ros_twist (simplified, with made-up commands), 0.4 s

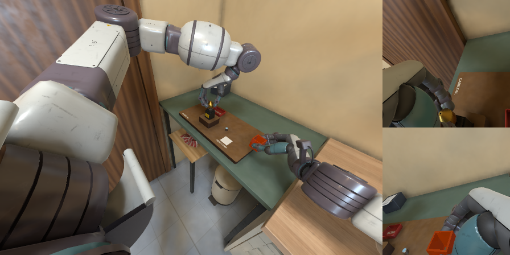R 616 176 94, 1 82 -57, 100 -1 0, 34, tips 22 29 153, 30 83 154, 6 83 155. L 616 473 131, 0 0 -100, 66 -75 0, 19, tips 21 -37 153, 34 -76 154, 8 -77 155. Base. Camera 190 68 475, 45 60 -66, 80 -60 0

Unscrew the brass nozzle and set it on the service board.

right_twist: {linear: {x: 0.000, y: 0.000, z: 0.000}, angular: {x: 0.00, y: 0.00, z: 0.00}}
right_gripper: {position: 0.019}
right_thumb: {thumb_x: 0.000, thumb_y: 0.000, thumb_z: 0.000}
right_index: {index_x: 0.000, index_y: 0.000, index_z: 0.000}
right_middle: {middle_x: 0.000, middle_y: 0.000, middle_z: 0.000}
left_twist: {linear: {x: -0.001, y: 0.001, z: 0.028}, angular: {x: 0.01, y: 0.01, z: 0.00}}
left_gripper: {position: 0.004}
left_thumb: {thumb_x: -0.002, thumb_y: 0.005, thumb_z: 0.005}
left_index: {index_x: 0.000, index_y: -0.003, index_z: 0.003}
left_middle: {middle_x: 0.000, middle_y: -0.005, middle_z: 0.003}
cmd_vel: {linear: {x: 0.000, y: 0.000}, angular: {z: 0.000}}
